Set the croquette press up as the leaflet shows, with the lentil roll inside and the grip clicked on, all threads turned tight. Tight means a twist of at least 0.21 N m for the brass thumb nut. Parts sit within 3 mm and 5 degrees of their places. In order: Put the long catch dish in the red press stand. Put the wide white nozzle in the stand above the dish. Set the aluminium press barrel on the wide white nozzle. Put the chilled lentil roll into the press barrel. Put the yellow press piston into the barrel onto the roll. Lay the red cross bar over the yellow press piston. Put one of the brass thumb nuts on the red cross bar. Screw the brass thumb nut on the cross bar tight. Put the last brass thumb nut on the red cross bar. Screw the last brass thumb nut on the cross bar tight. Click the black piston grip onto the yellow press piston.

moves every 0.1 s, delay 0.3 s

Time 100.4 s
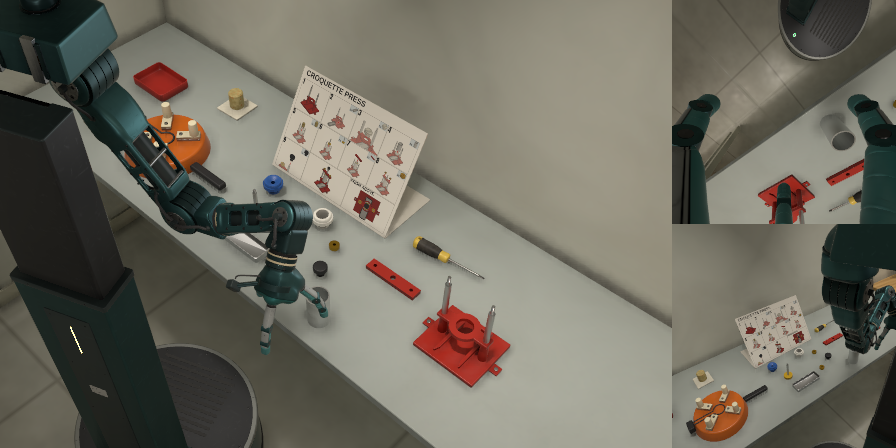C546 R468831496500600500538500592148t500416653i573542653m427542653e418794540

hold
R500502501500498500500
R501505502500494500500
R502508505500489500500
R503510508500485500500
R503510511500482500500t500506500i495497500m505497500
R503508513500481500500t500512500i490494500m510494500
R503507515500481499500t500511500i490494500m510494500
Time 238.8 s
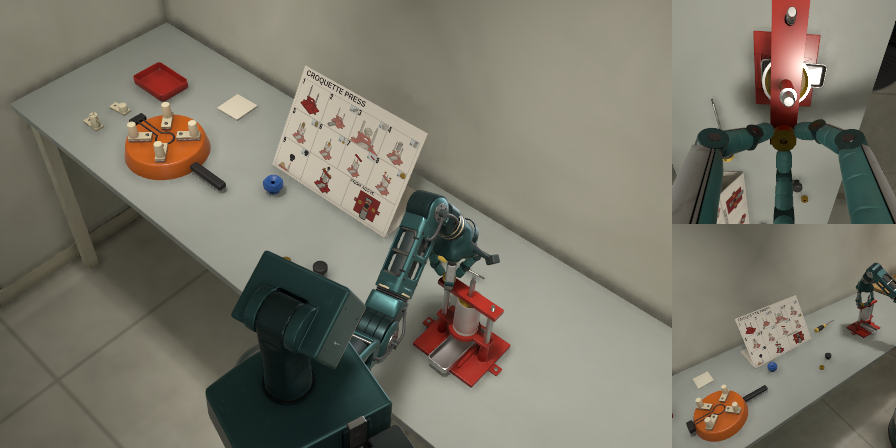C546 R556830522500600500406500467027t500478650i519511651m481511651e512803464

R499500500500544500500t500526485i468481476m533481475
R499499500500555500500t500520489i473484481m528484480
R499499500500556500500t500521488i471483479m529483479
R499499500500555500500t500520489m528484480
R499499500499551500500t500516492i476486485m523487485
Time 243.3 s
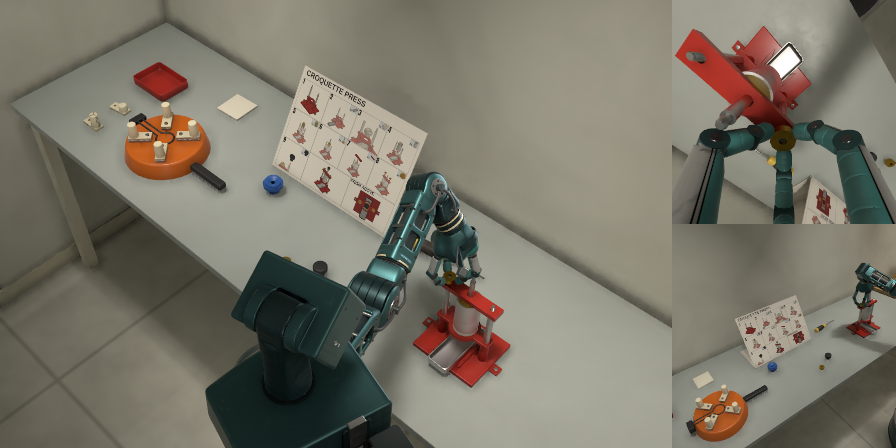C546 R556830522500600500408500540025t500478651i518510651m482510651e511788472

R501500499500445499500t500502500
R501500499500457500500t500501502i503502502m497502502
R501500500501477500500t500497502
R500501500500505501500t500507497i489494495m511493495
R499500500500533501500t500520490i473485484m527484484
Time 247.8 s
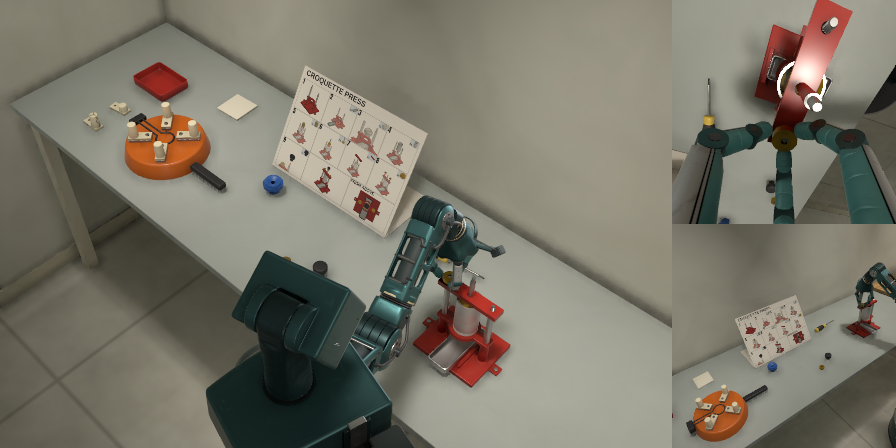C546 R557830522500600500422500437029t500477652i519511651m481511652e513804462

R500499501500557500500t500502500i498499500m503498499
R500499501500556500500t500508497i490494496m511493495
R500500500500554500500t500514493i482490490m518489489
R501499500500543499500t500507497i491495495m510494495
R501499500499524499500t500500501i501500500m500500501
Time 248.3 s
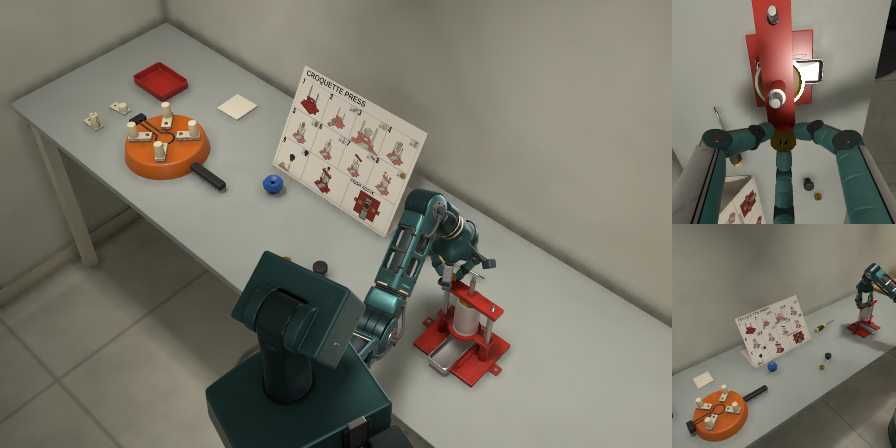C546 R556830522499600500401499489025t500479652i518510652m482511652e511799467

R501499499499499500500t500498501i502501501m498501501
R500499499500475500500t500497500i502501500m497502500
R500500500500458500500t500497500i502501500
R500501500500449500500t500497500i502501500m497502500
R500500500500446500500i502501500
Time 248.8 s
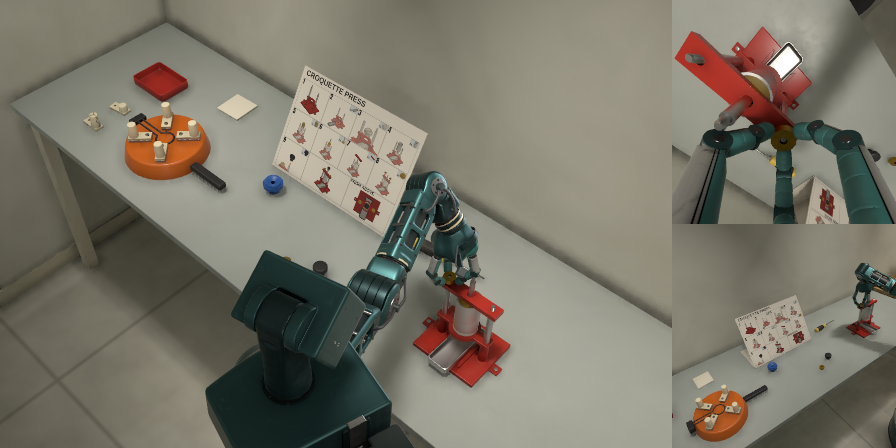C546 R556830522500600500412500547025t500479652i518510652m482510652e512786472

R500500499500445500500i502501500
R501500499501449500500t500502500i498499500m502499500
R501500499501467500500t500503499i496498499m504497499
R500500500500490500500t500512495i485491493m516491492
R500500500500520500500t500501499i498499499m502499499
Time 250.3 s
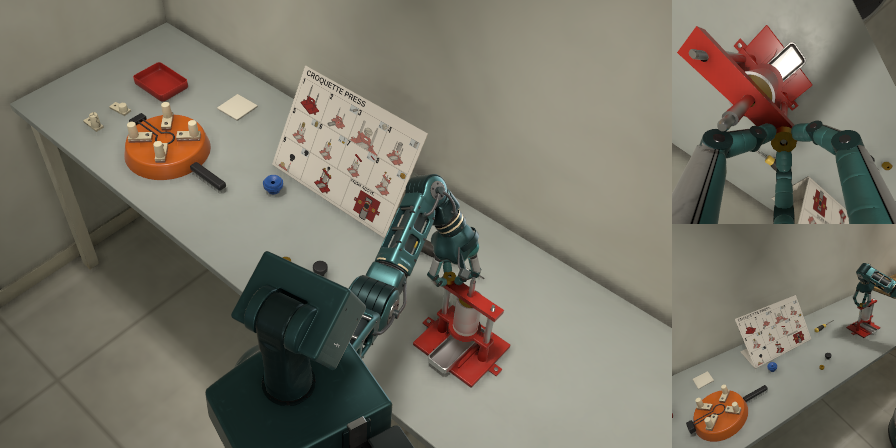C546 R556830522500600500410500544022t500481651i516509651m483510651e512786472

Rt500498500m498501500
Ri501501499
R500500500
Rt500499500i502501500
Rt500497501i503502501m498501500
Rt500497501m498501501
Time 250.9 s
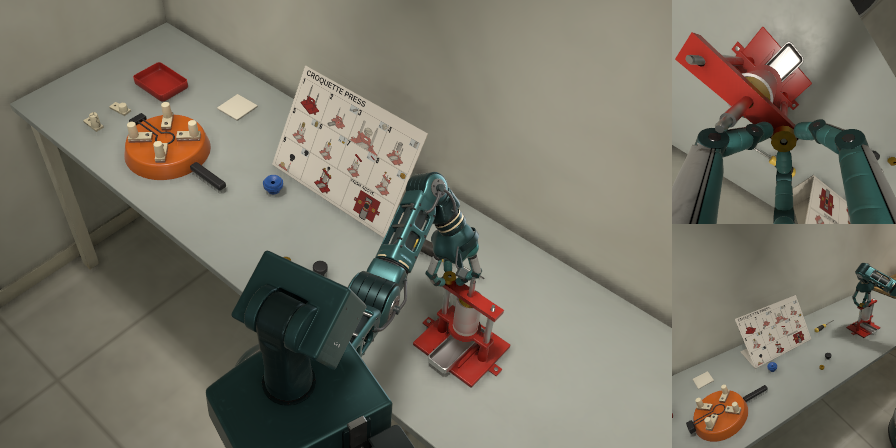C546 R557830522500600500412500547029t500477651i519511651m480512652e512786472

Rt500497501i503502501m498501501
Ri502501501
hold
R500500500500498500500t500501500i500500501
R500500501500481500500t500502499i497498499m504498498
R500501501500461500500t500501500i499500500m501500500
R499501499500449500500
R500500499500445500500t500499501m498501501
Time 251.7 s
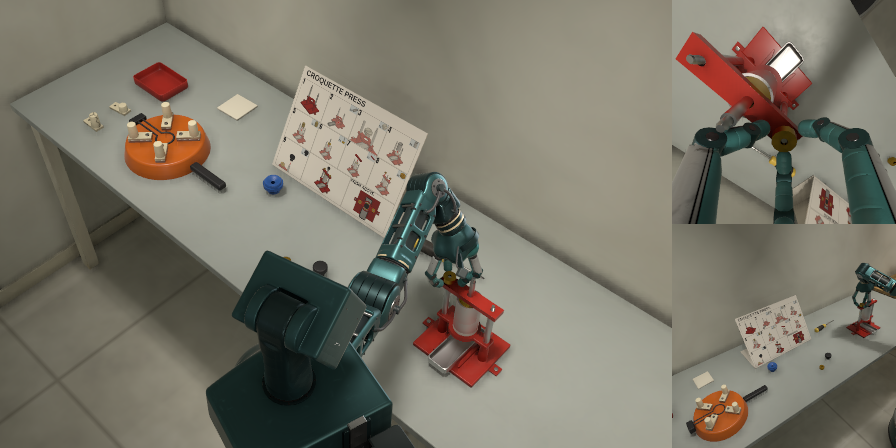C546 R557830522500600500411500546037t500473652i523514652m477513652e512786472

R501500499500445500500
R501500499500447500500
R501500499500464499500
R500500499501485499500
hold
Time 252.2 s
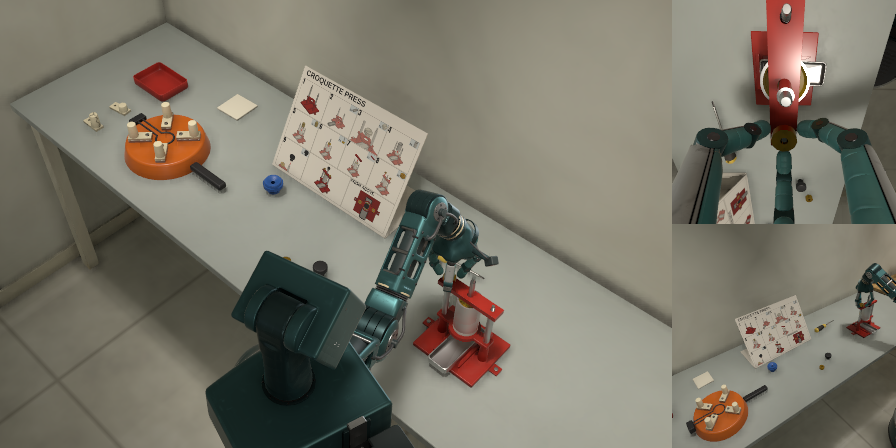C546 R556830522499600500408499461035t500474653i522513652m478513652e512802464

R500500500t500502500i499499500m501499500
Rt500505500i496498500m504498500
Rt500505500
Rt500505500i496498500m504497500
Rt500505500i496498500m504497500
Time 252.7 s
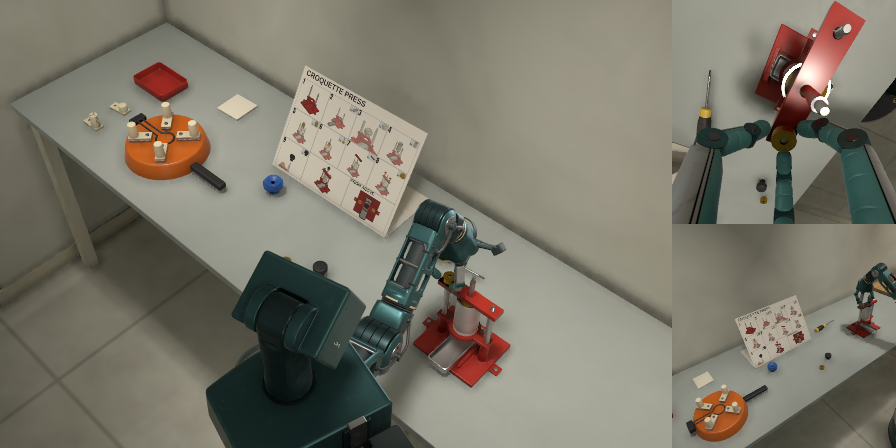C546 R557830522501600500425501434035t500474653i522513652m477513652e513805461

Rt500505500i496498500m500500499
Rt500504498i496498498m505497497
Rt500515492i482490489m519489489
Rt500521488i474485483m528484483
Ri475486484m526485484
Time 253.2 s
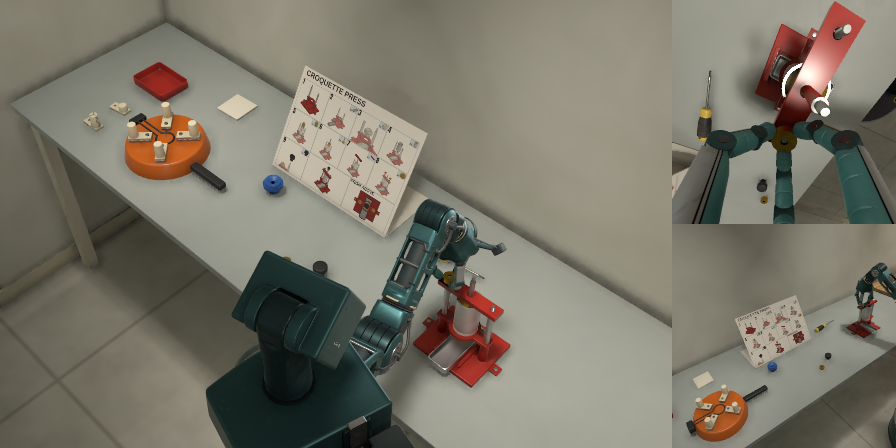C546 R557830522501600501425501434025t500481653i518510653m481511653e513805461

R500499500500501500500
R500499499500513500500
R500499499500530501500
R499499499500540501500t500521488i474485482m526485483
R499499499499542500500t500523486i471483479m529483480
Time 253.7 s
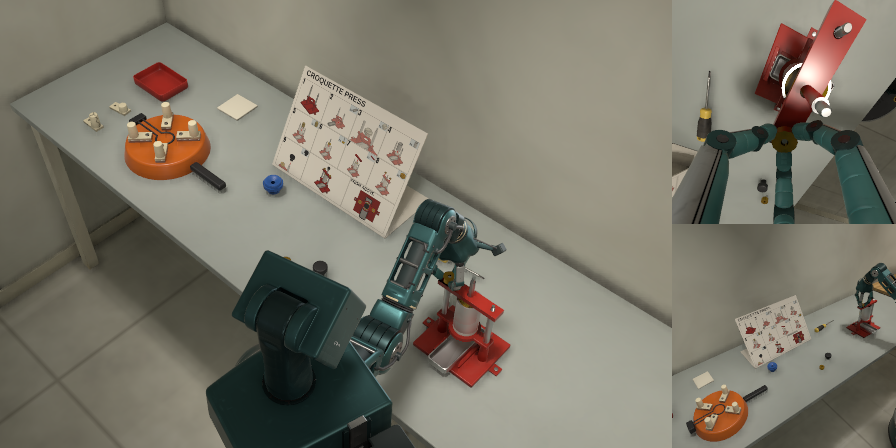C546 R557830522500600500423500436022t500482652i517510652m483510652e513805461

R499499499499542500500t500526485i468482476m532482477
R499499499500542500500t500527484i466481474m533481475
R498499499500542499500
R498499499499541500500t500526484
R498499499499529500500
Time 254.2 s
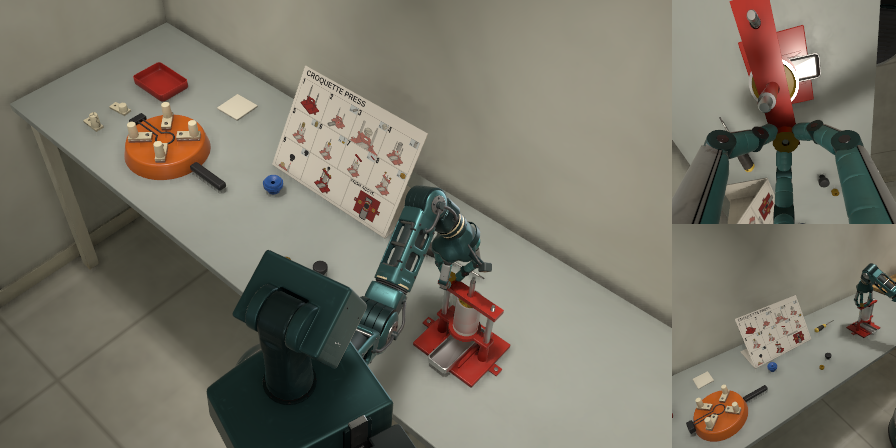C546 R557831522499600500400499502020t500483651i517510652m484509651e511798467

R497499499500513500500
hold
R499499502500502500500
hold
hold
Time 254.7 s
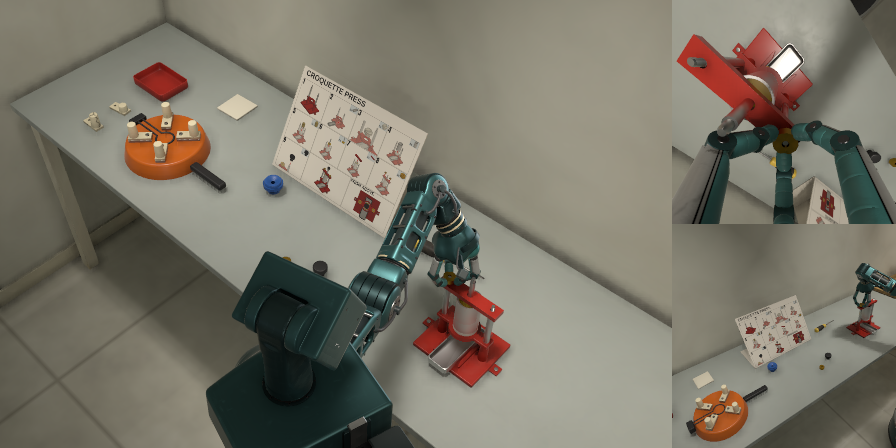C546 R557830521500600500412500547020t500484651i516509651m482510652e512786472

Rt500521488i471484479m531483479
Rt500509495i487493493m514492493
Rt500499500i500500501m500500501
Rt500499500i501500500m499500500
Rt500499500i501501500m499501500
Rt500499499i501500499m499501499
Rt500496499i503502499m497502499
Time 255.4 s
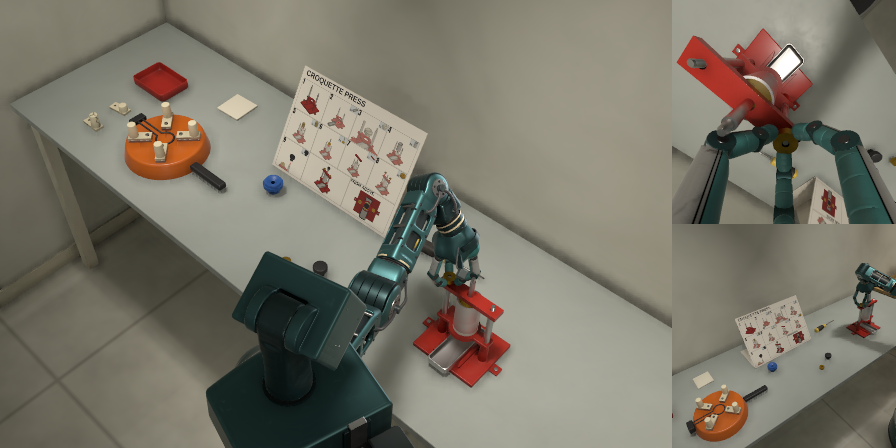C546 R557830521500600500412500548022t500483651i517510652m481511652e512785472

Rt500493500i504503499m496502500
R499500500t500493501i505503500
Ri503502501
R500500500500498500500t500499501i500500501m500500501
R500500500500483500500t500503500i496497499m504497499
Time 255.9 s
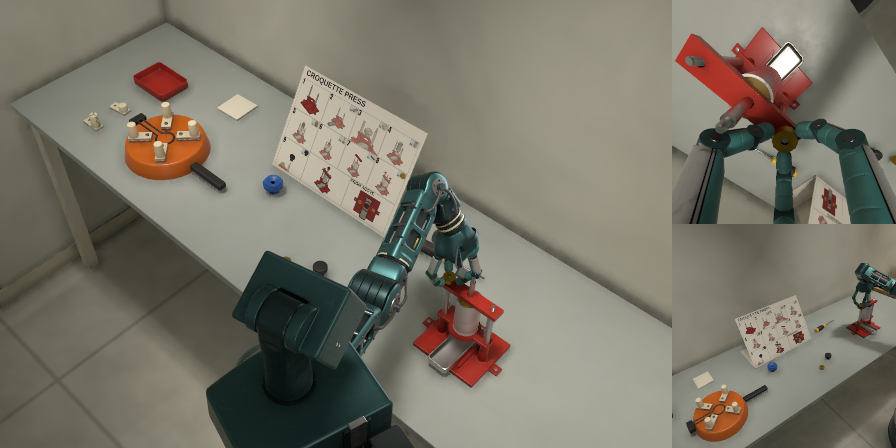C546 R557830522500600500413500548032t500477651i521512652m478513652e512784472

R499500500500463500500t500500501i499500500m501500500
R499501499500450500500t500504499i495497498m506497498
R500500499500446500500t500499501i501501501m499501501
R501500499500445500500t500499500
R501500499500445500500
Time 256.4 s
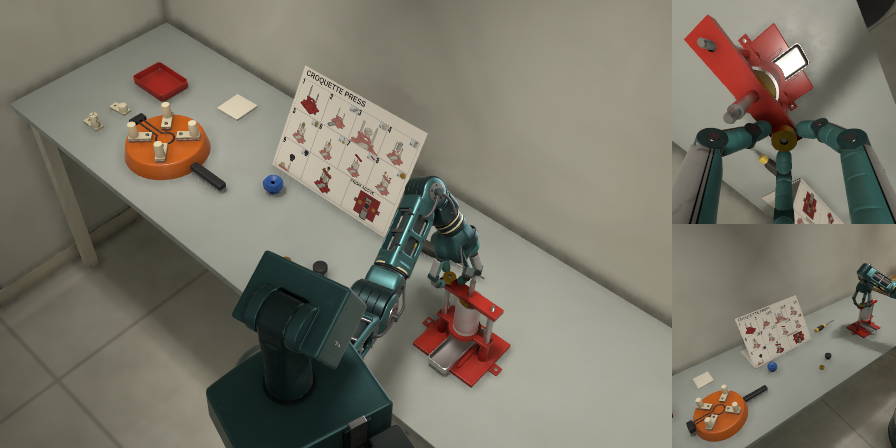C546 R556830522500600500403500524033t500475652i522512652m479512652e511792470

R501500499500460500500
R501500500501481500500
R500500500
R499500500500500500500i499499500m501499500
Rt500505500i495497500m505497500
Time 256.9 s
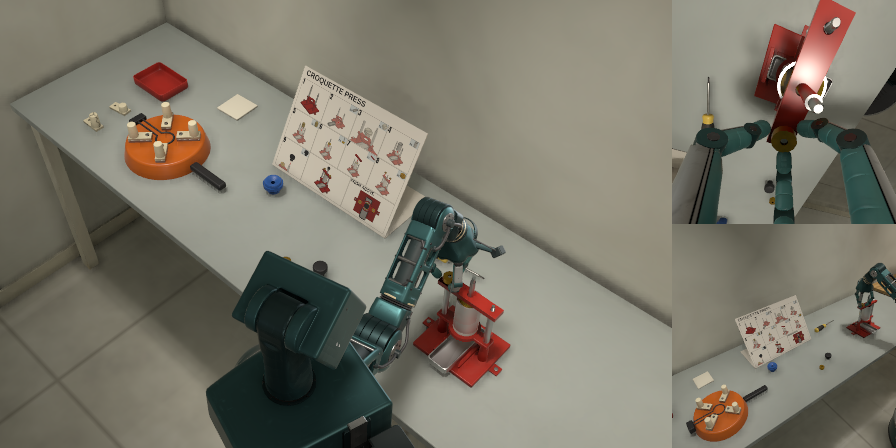C546 R557830522500600500422500437035t500474652i522513653m478513653e513805462

hold
Rt500505500i495497500m505497500
Rt500505500i495497499
Rt500505500i499499499m501499499
Rt500507497i490494495m511494495
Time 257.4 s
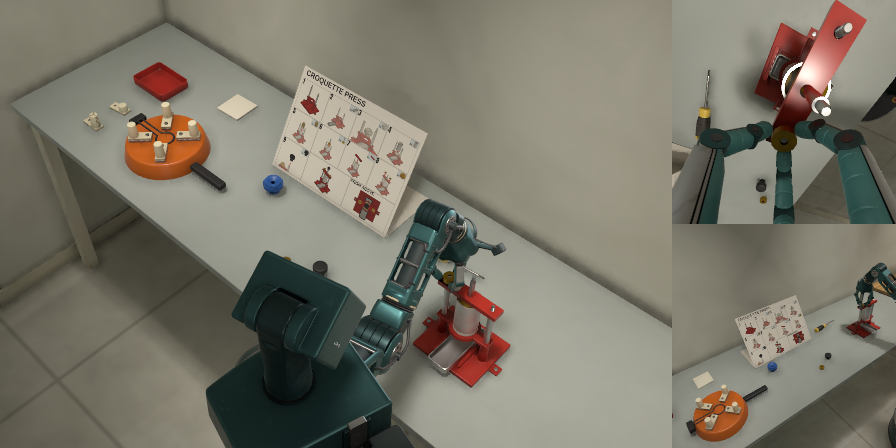C546 R556830522500600500425500434028t500478652i519511653m481511653e513805461

Rt500517491i476486486m525486485
Rt500526484i466480474m535480473
R500499499500511500500t500527483i465480472m536480472
R501499499500527500500
R500499499500538500500
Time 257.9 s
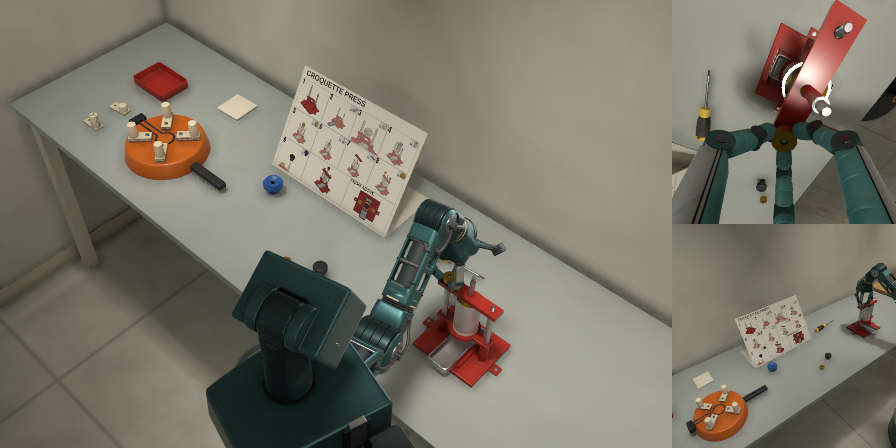C546 R556830522500600500425500434022t500481652i517510653m483510653e513805461

R499499498500542500500t500525485i465480473
R499499498500544500500m533481474
R498499500500544500500
R499499502500544499500m537479472
R501499501499544499500t500527484i468482475m536480472
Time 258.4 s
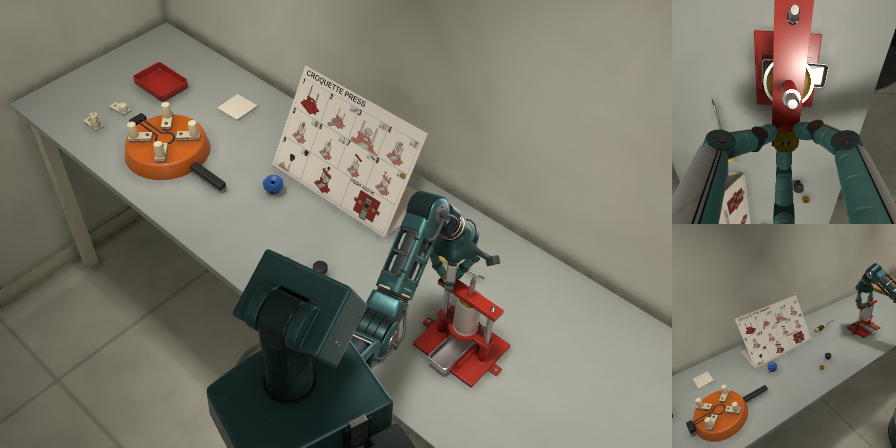C546 R557831522500600500403500475020t500483651i516510652m483510652e511801465

R502500499499534499500t500529483m533482474
R500500497499517500500i465480473m531482475
hold
hold
R498500498500502500500t500518490i473484483m524487484
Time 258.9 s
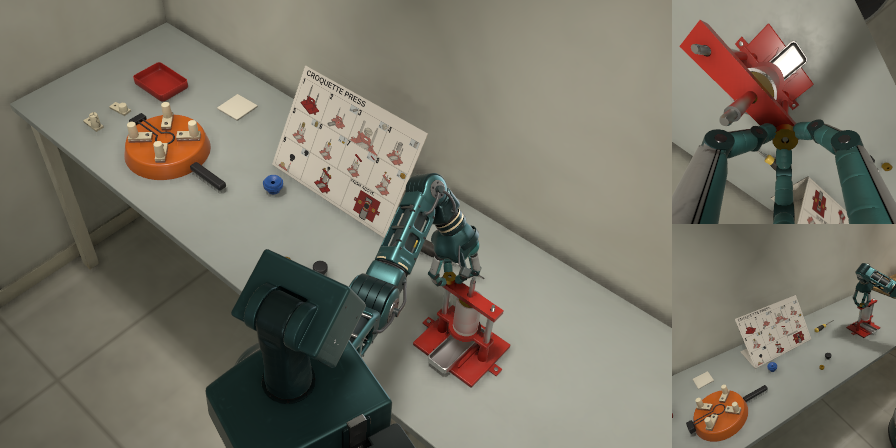C546 R557830523500600500409500540020t500481651i518510652m486508652e512786472

Rt500506498i491495497m508496497
Rt500499500i500500501m499500500
R498500498t500499500i501500500
Rt500499499i502501499m500500499
Rt500499499i502501499m500500499
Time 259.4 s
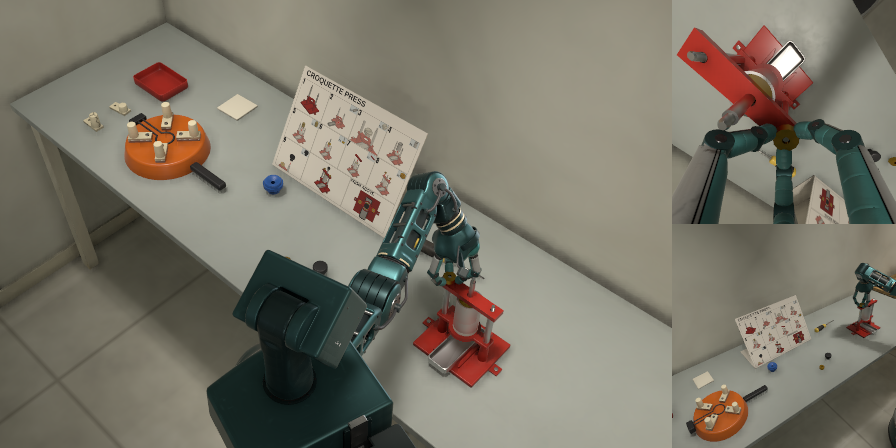C546 R557830522500600500411500547022t500482651i519511653m485509652e512785472

Rt500495500i504502500m495503499
Rt500494501m494503500
Rm495503500
Rt500499501
R500497500
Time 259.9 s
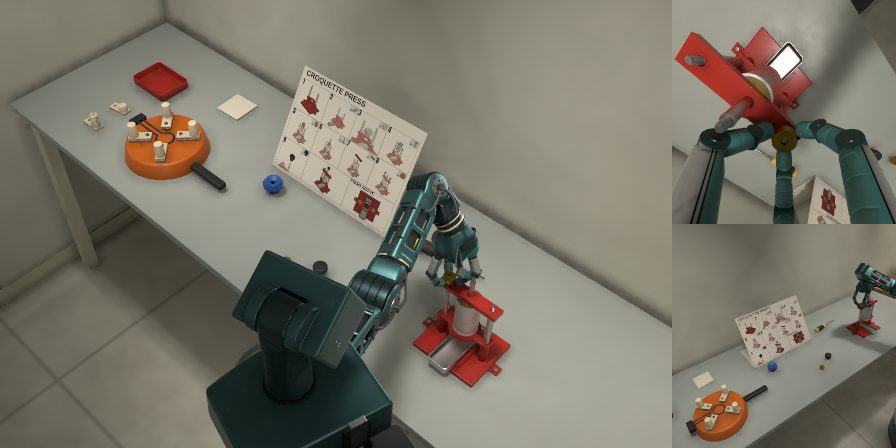C546 R557830522500600500412500548029t500477651i521512652m481511652e512785472

R500489500
R500479501500499500500t500498500i501501500
R499471503500496500500
R497470506500492500500
R497482508500488500500m499500501
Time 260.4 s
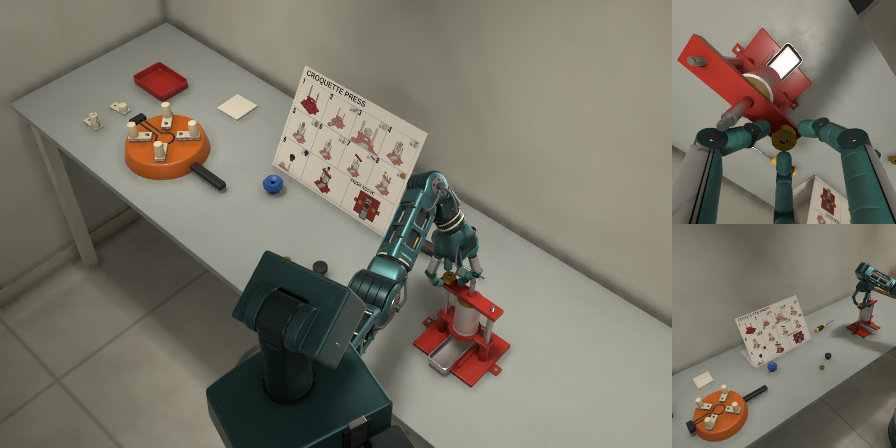C546 R557829522500600500412500548037t500474653i523513653m476514652e512784472

R497497508500487500500
R498505506500490500500
R499505504500494500500
R500503501500497500500
hold
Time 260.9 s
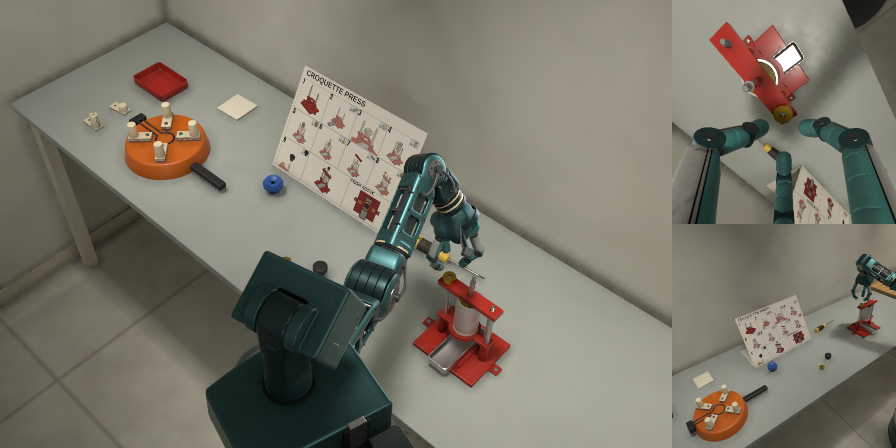C546 R556818525500600500406500534040t500472653i524514653m476514653e511780474

R500500500
hold
hold
B501500501
B509500507
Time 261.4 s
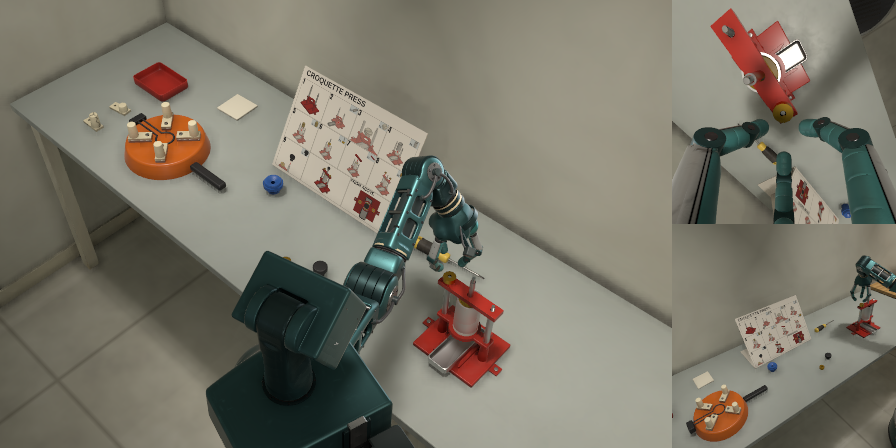C546 R555820526500600500404500528040t500472653i524514653m475514653e511781474

B522500518
B536501530
R495502505 B547502540
B556502547
B561503549
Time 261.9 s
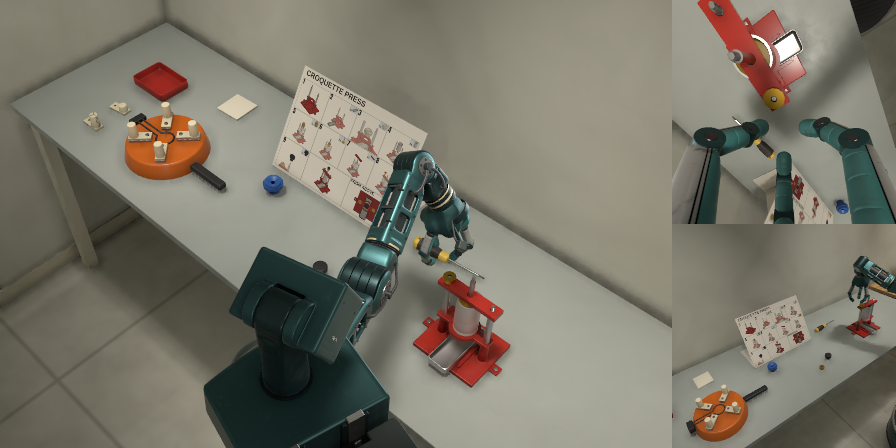C546 R551819530500600500403500526040t500472653i524514653m475514653e507781478

R499500500 B562503550
R499499499 B559503547
B551502541
B541501533
R503499498 B528501522
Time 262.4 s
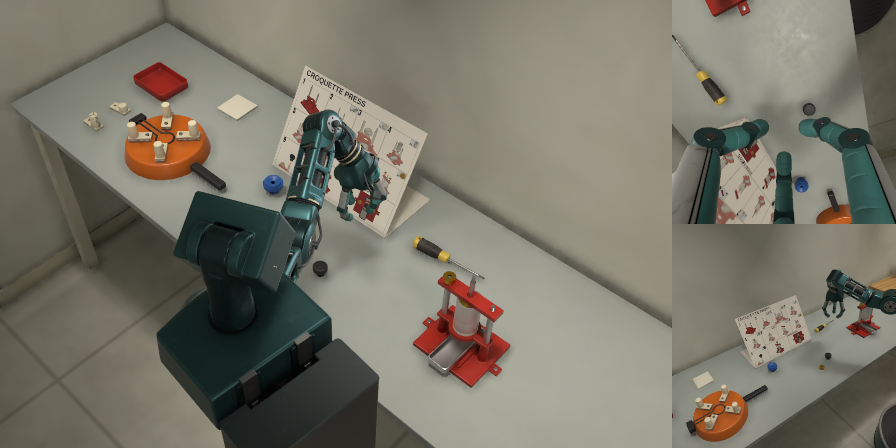C546 R502820567500600500400500508040t500472653i524514653m475514653e474781504

B513500511
R505498497
hold
hold
hold
